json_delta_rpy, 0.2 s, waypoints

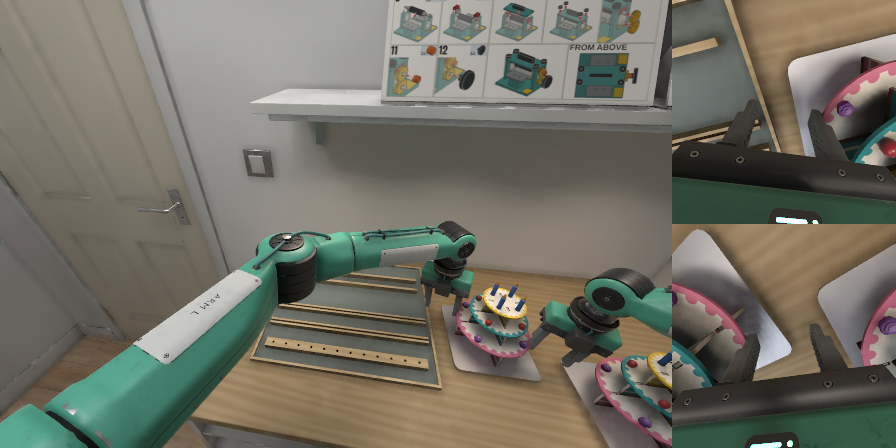R 534 -411 58, 4 10 -99, -39 -91 -10, 57. L 627 -195 59, -4 -9 -100, -39 -92 10, 58. Base. Camera 144 10 615, 82 13 -55, 15 -99 0

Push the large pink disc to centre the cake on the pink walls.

{"right": {"position": {"x": 1.4, "y": 4.6, "z": -2.4}, "rotation": {"roll": 0.6, "pitch": -0.2, "yaw": -0.5}, "grip": 0.54}, "left": {"position": {"x": -3.3, "y": -4.6, "z": -1.9}, "rotation": {"roll": -0.4, "pitch": 0.3, "yaw": -0.1}, "grip": 0.55}, "base": {"forward": 0.2, "left": 0.5, "turn_left": 0.0}}
